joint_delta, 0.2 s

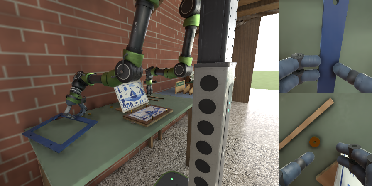R joints 11 2 93 -17 -59 -153, 523 -337 90, -2 0 -100, -83 56 2, 36, tips 0 -27 145, 12 25 147, -12 26 147. L joints 12 11 78 -40 -90 -89, 511 385 73, 1 0 -100, -23 97 0, 18, tips 0 20 131, 12 -15 129, -12 -15 129. Torso joints 757. Base. Camera -235 656 358, 65 -73 -21, -75 -66 -3

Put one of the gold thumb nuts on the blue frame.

R519529449542543428501t500500500i500500500m500500500 L487410611507580374485t500477482i500512495m500512495 B500500500
